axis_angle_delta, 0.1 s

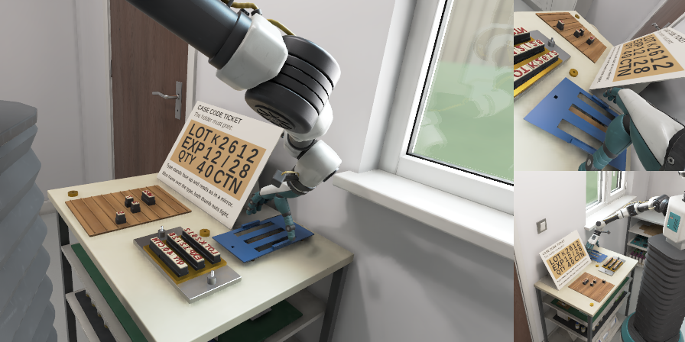R 296 -581 52, 1 0 -100, 89 46 1, 96, tips 15 -27 115, 21 120 115, 4 121 116, -12 121 113, -28 117 92. Base. Camera -436 -324 458, 91 -26 -33, -24 -97 11

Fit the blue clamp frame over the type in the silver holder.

position: 0.8 0.4 -1.0; rotation: 0.30 0.94 0.13 0.4; thumb: 0.0 0.0 0.0; index: 0.0 0.0 0.0; middle: 0.0 0.0 0.0; ring: 0.0 0.0 0.0; little: 0.0 0.1 0.0
base: 0.0 0.0 0.0
